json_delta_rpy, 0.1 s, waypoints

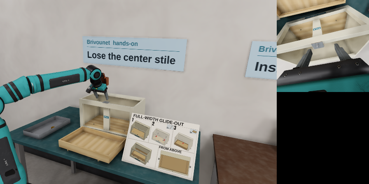R 543 -283 314, 47 -8 -88, 18 98 1, 75. Base. Camera -608 -729 687, 96 15 -26, 16 -99 4

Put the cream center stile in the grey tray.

{"arm": {"position": {"x": 36.6, "y": -28.2, "z": -49.2}, "rotation": {"roll": -0.6, "pitch": -0.9, "yaw": -0.5}}, "base": {"forward": 0.0, "left": 0.6, "turn_left": 0.0}}
